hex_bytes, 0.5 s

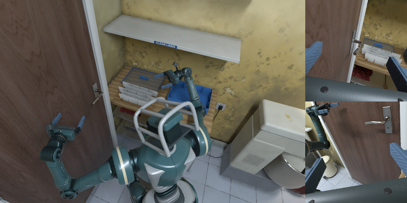R 83 752 891, -91 14 -40, -39 7 92, 110. L -374 723 551, 8 7 99, 100 5 -8, 110. Base. Camera 1066, 4 73 69, 100 -5 0

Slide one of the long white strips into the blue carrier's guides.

564C1C94C52B587935650800800800800800800000800800800
